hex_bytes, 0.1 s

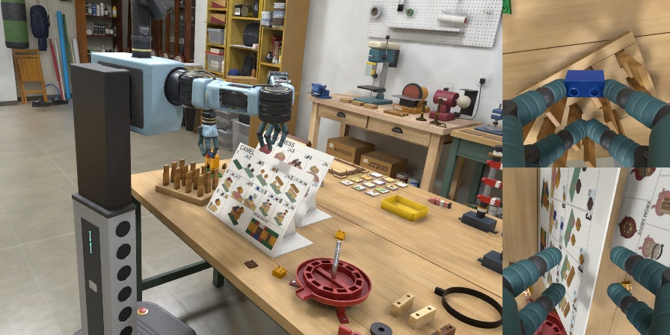R 103 401 1436, 0 100 0, 70 0 72, 39, tips 18 -28 131, 19 28 131, -19 27 131, -19 -27 131. L -148 550 1730, 0 100 0, 50 0 -87, 25, tips 19 19 129, 19 -22 131, -19 -4 125, -19 6 125. Base. Camera 1501, 2 33 94, 100 -7 0

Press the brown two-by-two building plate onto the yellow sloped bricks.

800800800800800800A67800800800800800800800800800800800800800800800800800800E9A8008008008008008008008008008008008007E57EA7DC
